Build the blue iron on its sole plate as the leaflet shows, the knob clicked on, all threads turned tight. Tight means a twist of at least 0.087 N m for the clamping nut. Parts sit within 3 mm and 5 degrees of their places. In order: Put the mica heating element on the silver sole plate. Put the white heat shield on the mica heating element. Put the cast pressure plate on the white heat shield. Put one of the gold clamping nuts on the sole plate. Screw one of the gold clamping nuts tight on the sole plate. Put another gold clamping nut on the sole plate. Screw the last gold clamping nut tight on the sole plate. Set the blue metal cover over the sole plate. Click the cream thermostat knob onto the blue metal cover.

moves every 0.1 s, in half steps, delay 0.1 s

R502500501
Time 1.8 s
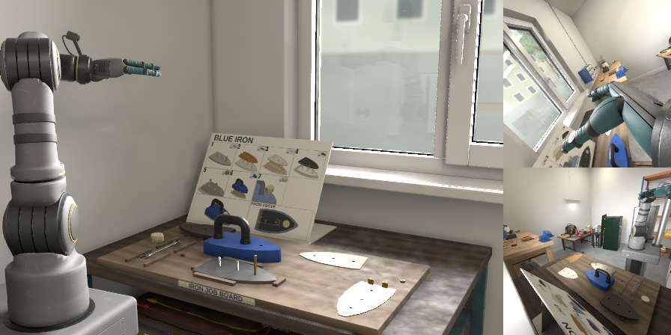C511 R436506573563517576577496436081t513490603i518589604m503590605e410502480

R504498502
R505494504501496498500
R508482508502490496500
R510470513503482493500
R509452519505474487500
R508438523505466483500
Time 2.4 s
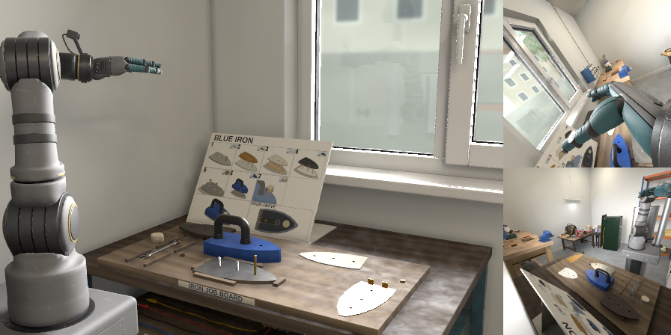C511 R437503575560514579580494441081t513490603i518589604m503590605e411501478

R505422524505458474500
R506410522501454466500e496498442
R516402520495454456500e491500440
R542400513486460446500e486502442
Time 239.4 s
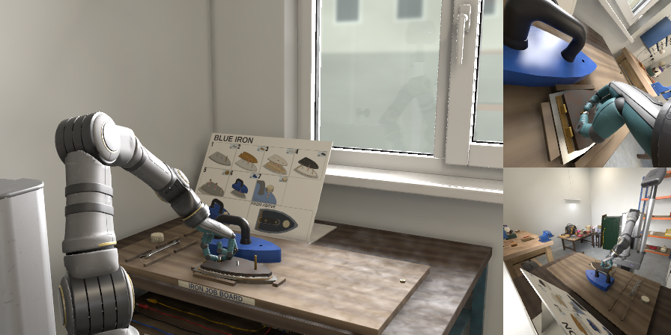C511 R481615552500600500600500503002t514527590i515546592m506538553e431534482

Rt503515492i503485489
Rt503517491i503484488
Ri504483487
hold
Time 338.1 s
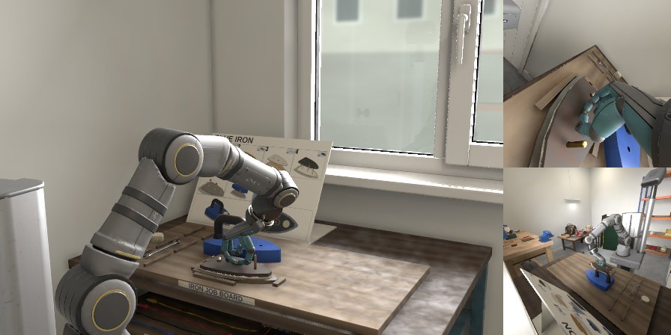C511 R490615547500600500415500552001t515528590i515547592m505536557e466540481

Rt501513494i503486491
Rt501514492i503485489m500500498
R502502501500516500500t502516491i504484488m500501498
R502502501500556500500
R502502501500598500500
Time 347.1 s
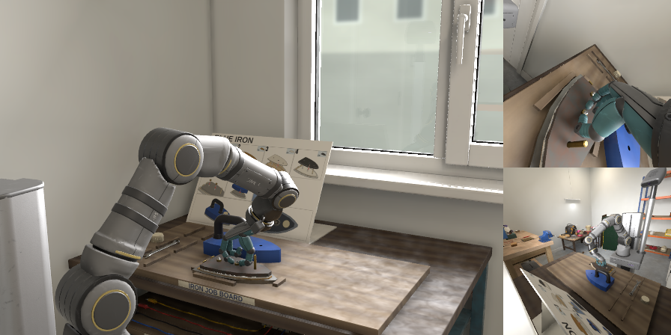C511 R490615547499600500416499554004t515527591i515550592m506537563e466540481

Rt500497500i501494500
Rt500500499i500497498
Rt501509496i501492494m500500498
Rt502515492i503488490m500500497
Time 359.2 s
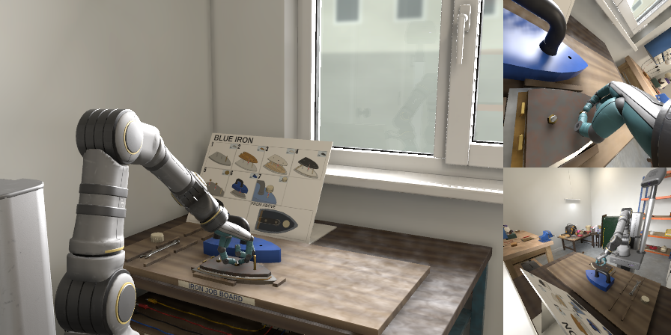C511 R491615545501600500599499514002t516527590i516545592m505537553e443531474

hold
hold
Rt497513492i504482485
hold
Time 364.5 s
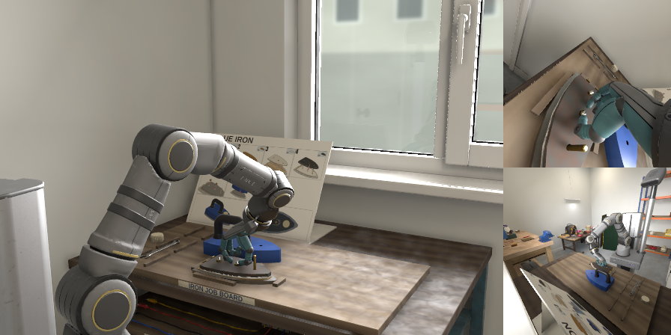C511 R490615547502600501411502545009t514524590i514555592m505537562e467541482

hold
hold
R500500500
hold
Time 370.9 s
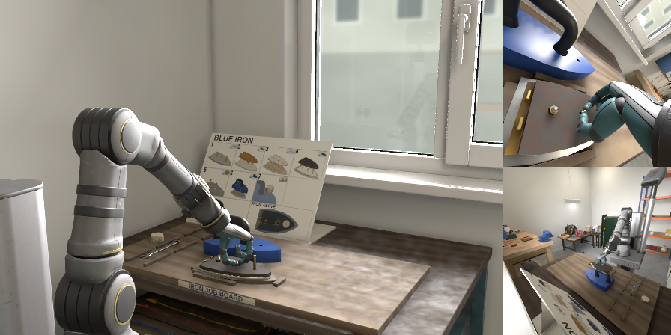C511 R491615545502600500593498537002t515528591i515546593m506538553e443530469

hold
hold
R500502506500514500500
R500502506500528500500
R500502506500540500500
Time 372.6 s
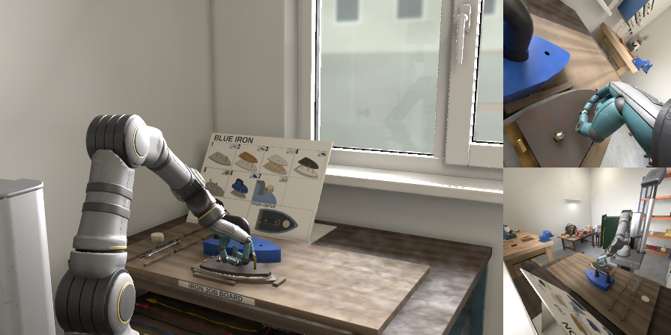C511 R491615545502600500597498476002t514528591i515546593m506538553e444534481

R502500501
hold
hold
hold
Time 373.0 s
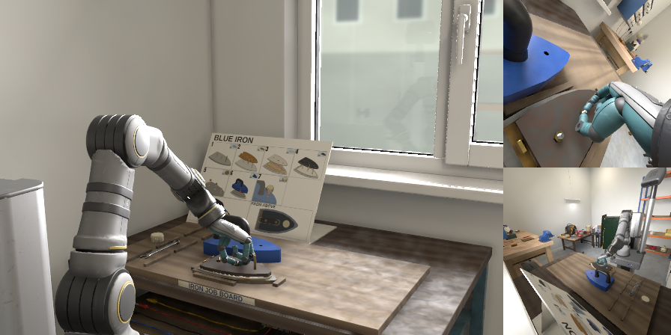C511 R491615545502600500597498476002t515528591i515546593m506538553e444534481

R502500501
hold
hold
hold
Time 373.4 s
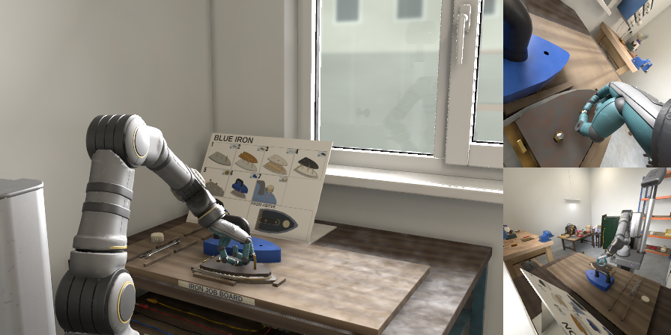C511 R491615545502600500597498476002t515528591i515546593m506538553e444534481

Rt501516490
Rt500508496i502491495
Rt500499500i500500501
Ri499501500
Rt501498500i499502500
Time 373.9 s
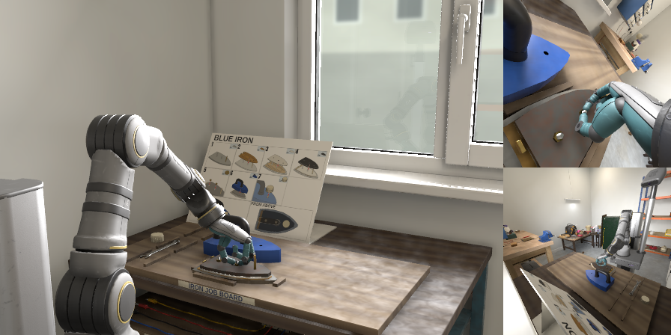C511 R491615545502600500597498476002t515527591i516546593m505538553e444534481

Rt500497500i499503499
Rt500496500i499504500
Rt500496500i499508499m500499504
Rt500499500i500506499m500500505
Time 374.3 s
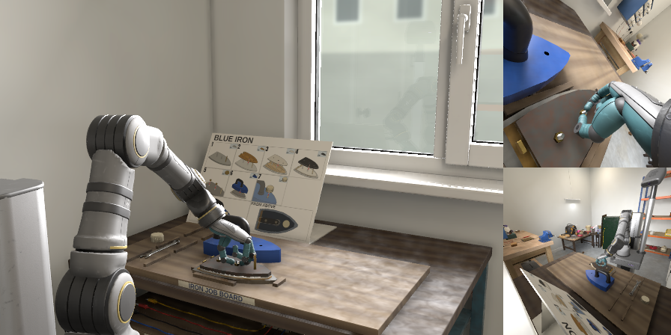C511 R491615545502600500597498476008t515524591i515550593m505538553e444534481

Rt500501500i500503499m500500505
Rm500500505
Rt500501500m500499504
hold
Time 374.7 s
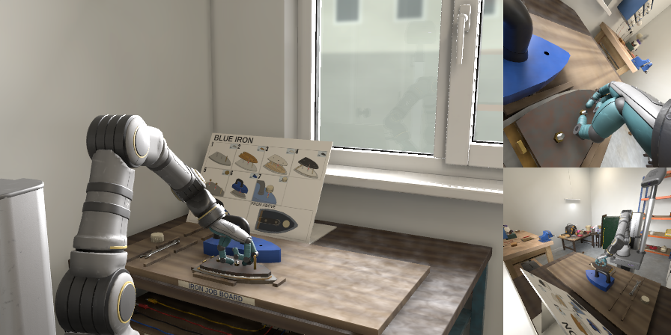C511 R491615545502600500597498476009t515524591i515554592m505537560e444534481

hold
Rm500500501
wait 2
R501500503
R500502504500494500500
R502502505500456500500
R502502505500412500500
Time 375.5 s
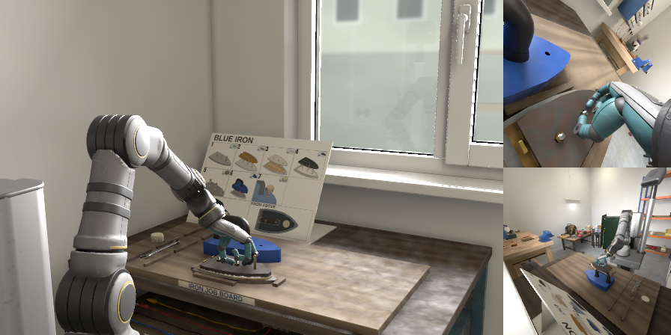C511 R491615546502600500598498480009t515524591i515554592m505536562e444533481

R503500503500374500500
R501498503498360499500
R499498502498372499500
R499500502498394499500
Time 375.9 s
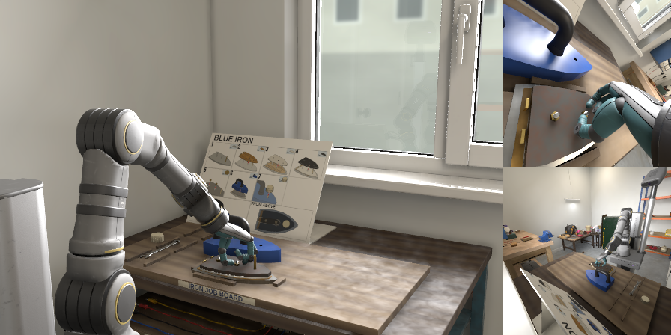C511 R491615546501600500590499544008t515524591i515554591m505536562e443530469

R499500502500412500500
R501500503500422500500
R503498503501428498500
R503498503501430498500
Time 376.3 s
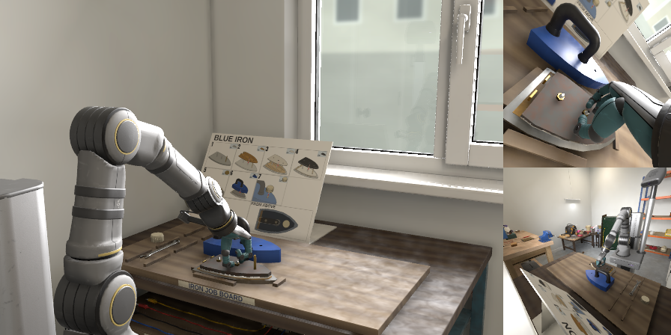C511 R491615546500600499562500578008t515524590i515554591m505536562e444529465

R506498502501432498500i499500501
R503498503501432498500
R500500504500426500500
R500500506500404500500
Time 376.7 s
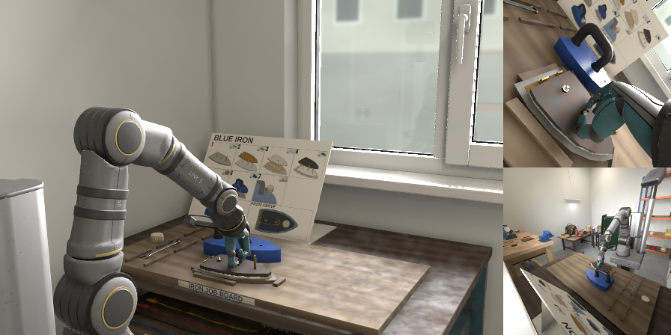C511 R491615546501600499531501595008t515524591i515554592m506536562e446529466

R498500506500378500500
R497500507502358501500i500501501
R496498505502348501500
R497500503501344503500i499502501
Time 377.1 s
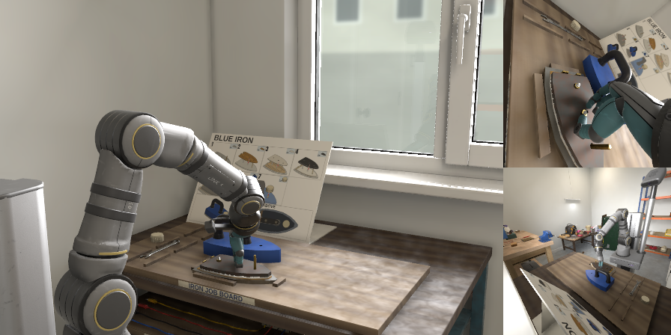C511 R491615547502600499467501594008t515524591i515554592m506536562e455532472

R496500498499354502500
R499500497499394502500
R500500496499438502500
hold
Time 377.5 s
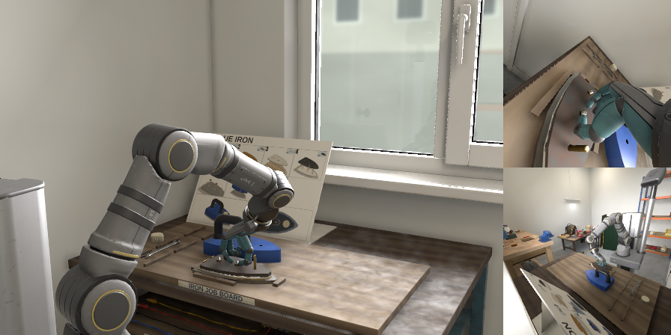C511 R490615547502600501418501557009t515524591i514555592m506536562e465539480

Ri500499500
Ri500499499
hold
Rt500503500i501496500
Rt500505500i501495500
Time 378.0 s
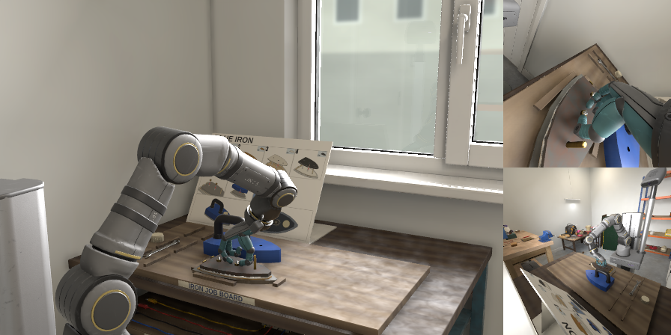C511 R490615547501600500415501553009t515524591i515554592m506536562e466540480

Rt500504500i501495500
Ri500495500
Rt500497500i500495500
Ri501495500
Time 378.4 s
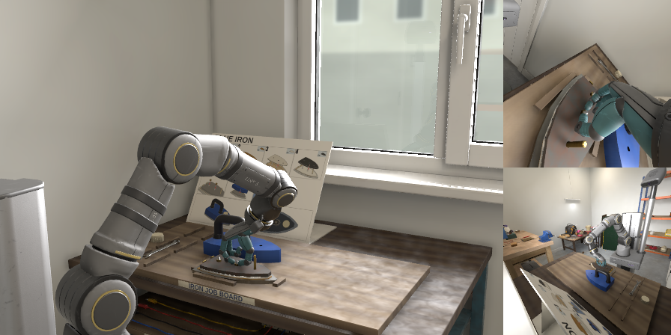C511 R490615547501600500415501553002t515527591i515548592m506536562e466540480

Rt500500499i500499499
Rt500505498i500497497m500500499
Rt500506498i500496497m500500498
R502500501t500504499
Rm500500498
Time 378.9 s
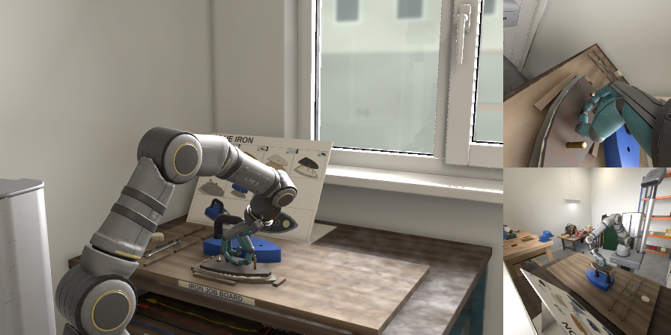C511 R490615547501600500415501553002t515527590i516546591m506536560e466540480

Rt501505498i501495498m500500498
Rt500506498
Ri501494497m500500498
Rt500507497i501493497
Rt501508496i502492496
R502502501500504500500
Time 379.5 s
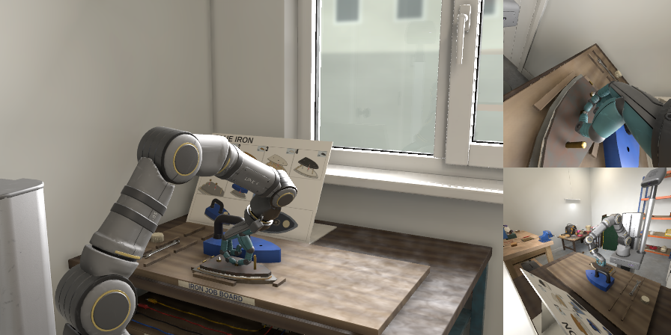C511 R490615547501600500415501553002t515527590i516546592m506537558e466540480

R502502501500516500500t501509496i501491495m500500499
R503502499500532500500
R503502499500544500500t502510496
R503502499500550500500t503511495i500490494m500500499
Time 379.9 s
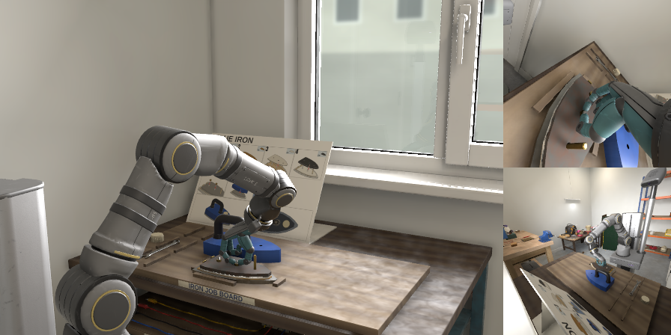C511 R490615547502600500420501561001t514528590i517545592m506537557e464538479

R503502499500552500500
R502502501502554501500t503512494i501489493
R503502499502554501500
R503502499502554501500t503513493i501488492m500501499
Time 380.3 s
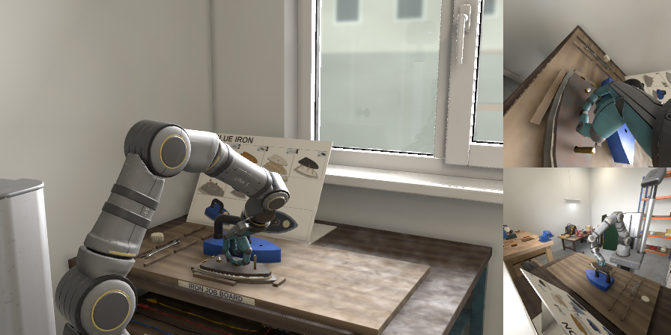C511 R490615547502600500440501580001t514528590i516546592m506537556e460535475

R502502501500554500500
R502502501500554500500t503515492i503487491m500501499
R502502501500554500500
R502502501502552501500
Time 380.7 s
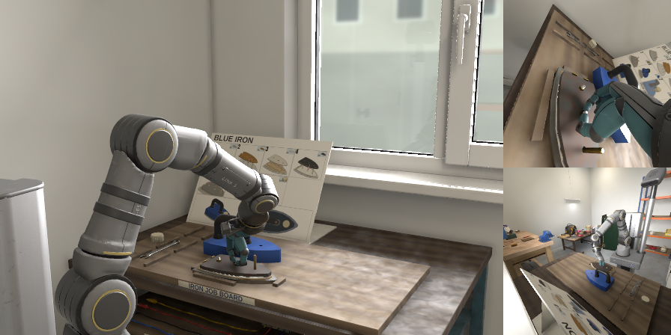C511 R491615547502600500464500593001t514528590i516546592m506538555e455532471

R502502501502552501500t504516491i503486490m500500499
R502502501502554501500
R502502501500554500500t504517490i504485489m500500498
R502502501500554500500
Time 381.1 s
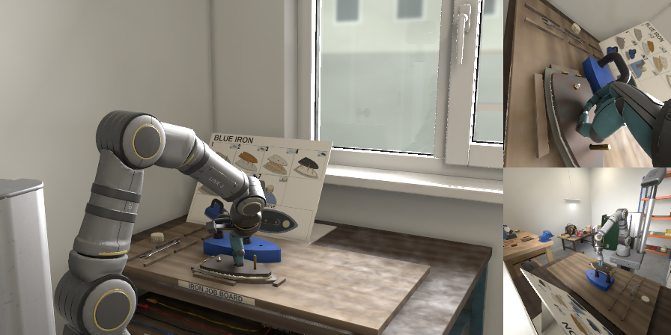C511 R491615547501600500491500600002t514528590i516546592m506538554e451530468

R500502500500554500500
R501502498500550500500
R500502500500536500500
hold
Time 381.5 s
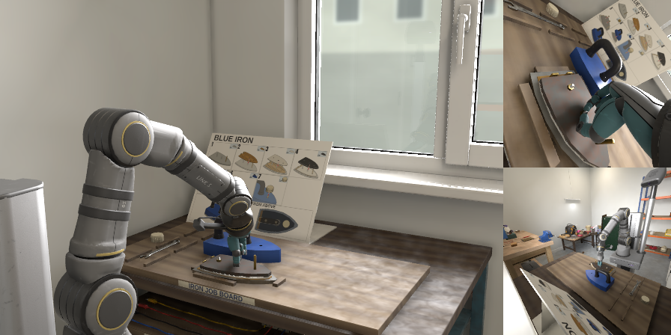C511 R491615547501600500518500598001t513528590i516546592m506538553e447529466

hold
hold
hold
hold
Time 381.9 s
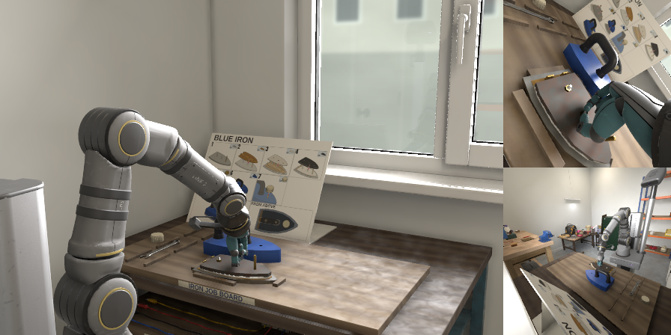C511 R491615547501600500524500597001t513528590i516546592m506538553e447529466

R500502500500514500500
R501502498500526500500
R501502498500538500500
R501502498502542501500
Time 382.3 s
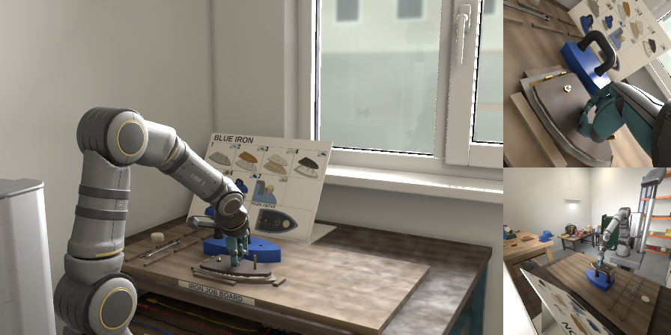C511 R491615547501600500534500594001t513528590i516546592m506538553e446529465

R500502500502532501500
hold
hold
R502502501500504500500t506518490
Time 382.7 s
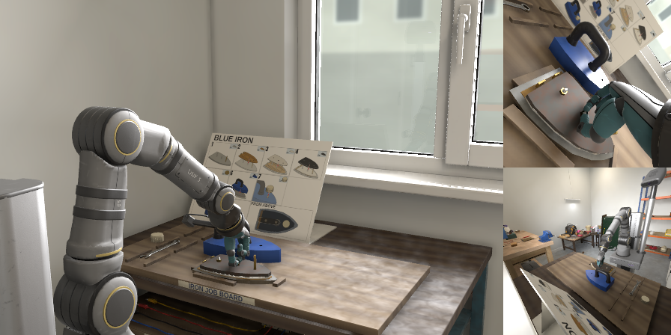C511 R491615547501600501546499589001t512528590i516546592m506538553e445529465

hold
hold
hold
hold
hold
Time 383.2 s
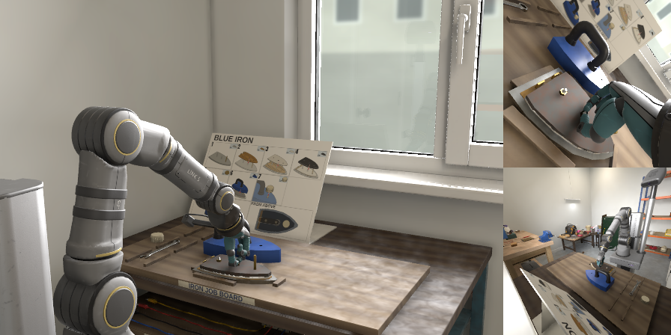C511 R491615547501600501547499588001t512528590i516546592m506538553e445529465

hold
Rt504510496i502491495
Rt501500500i500499500
Rt500499500i500501500
Rt500498500i500502500
R500502500t500497500i500503500
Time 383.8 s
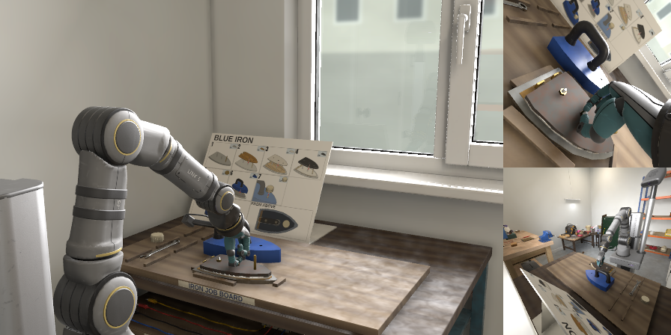C511 R491615547501600501547499588003t512527590i516547592m506538553e445529465

Rt500496500i499504500
Rt501495500i499507500m500499503
Rt501498500m500499506
Rt502501500m500499506
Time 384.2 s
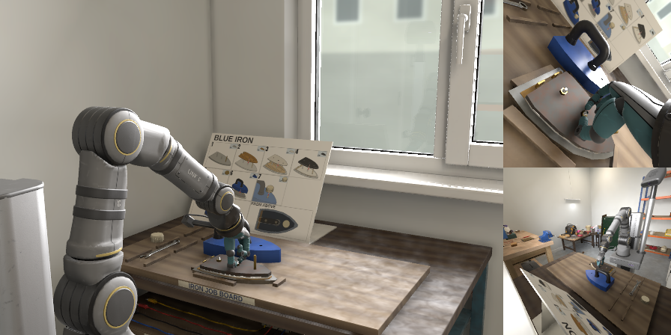C511 R491615547501600500547499588010t513522590i515553592m506537556e445529465

Rm500500505
Rm500500504
hold
hold
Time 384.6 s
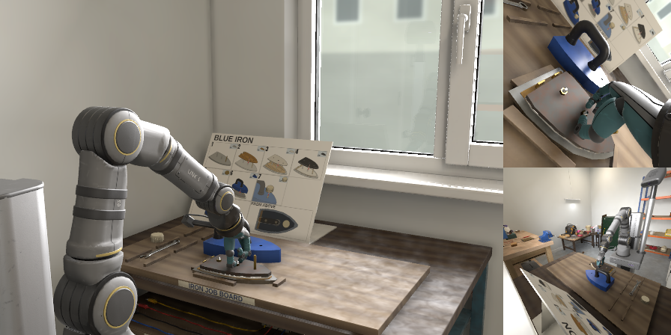C511 R491615547501600500547499588009t515524590i515554592m506536562e445529465

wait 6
Rt500504500i500494499
R500500500
Rt500504500i501495500
Rt500498500i501495500
Ri501495500
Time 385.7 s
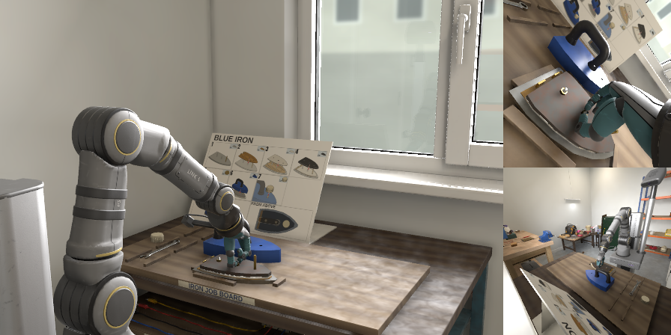C511 R491615546501600500547499588003t514527591i515549592m506536562e444529465

Ri500495500
Rt500502499i500498498
Rt501510496i502492494m500500498
Rt502515493i503487490m500500497
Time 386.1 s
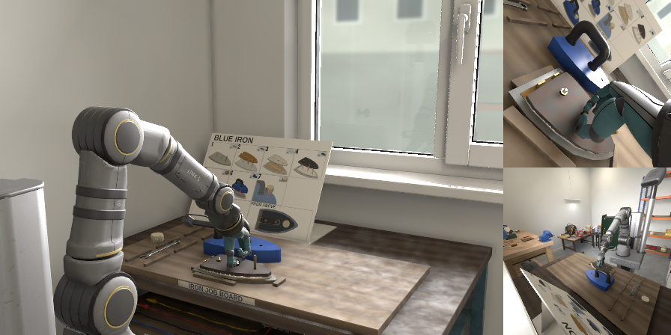C511 R491615547501600500547499588002t515526590i516546592m506536562e445529465

Rt502516492i502485489
Rt502517491i501484489m500500497
hold
Rm500500497
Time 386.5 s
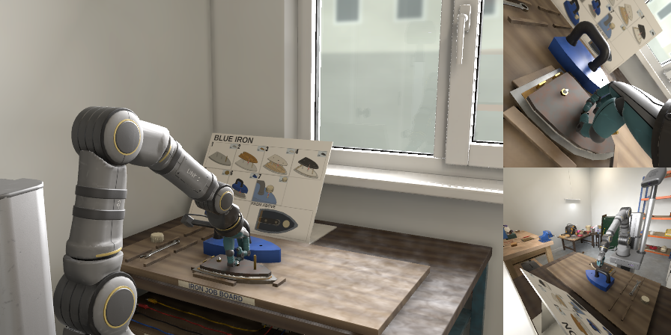C511 R491615547501600500547499588001t513528590i516546592m506537558e444529465

hold
hold
Rm500500498
hold
hold
Rt505517491m500501498
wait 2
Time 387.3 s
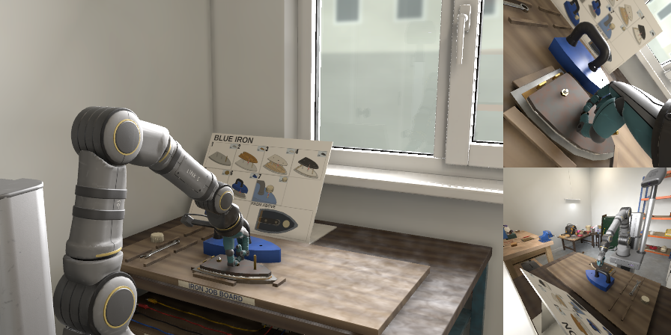C511 R491615547501600500547499588001t513528590i516546592m506538553e444529465

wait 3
R503502497500504500500
R503502497500508500500
R503502497500512500500
R503502497500514500500
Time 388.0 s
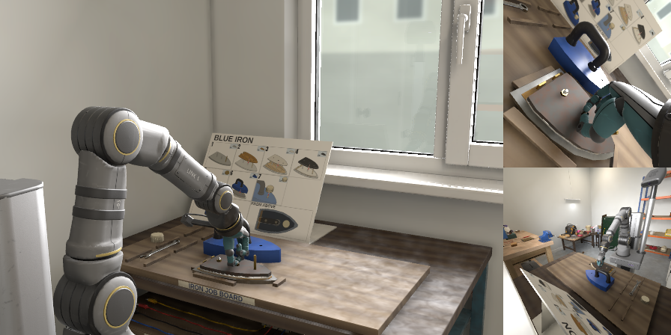C511 R491615547501600501548499588001t513528590i516546592m506538553e444529465

R503502497500516500500
R503502497500516500500
R503502497500516500500
R503502497500516500500
